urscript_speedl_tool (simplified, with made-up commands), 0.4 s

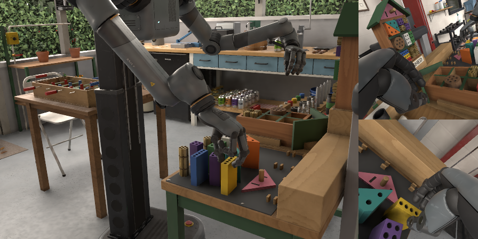R 113 347 782, 1 100 0, 84 -1 -54, 25, tips 17 26 124, 25 68 125, 6 68 125, -13 40 67. L 439 230 1365, -27 85 -46, -19 42 89, 10, tips 17 -34 123, 25 -60 124, 6 -60 125, -14 -60 121. Base. Camera 441, -1 29 96, 100 3 0

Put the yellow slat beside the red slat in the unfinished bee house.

right: speedl(in_tool([0.000, -0.002, 0.022, 0.00, 0.00, 0.00]), a=5)
right: rq_move(188)
right: set_thumb([0.000, 0.000, 0.000])
right: set_index([0.000, 0.000, 0.000])
right: set_middle([0.000, 0.000, 0.000])
right: set_ring([0.000, 0.000, 0.000])
left: speedl(in_tool([0.000, 0.000, 0.000, 0.00, 0.00, 0.00]), a=5)
left: rq_move(230)
left: set_thumb([0.000, 0.000, 0.000])
left: set_index([0.000, 0.000, 0.000])
left: set_middle([0.000, 0.000, 0.000])
left: set_ring([0.000, 0.000, 0.000])
set_base([0.000, 0.000, 0.000])
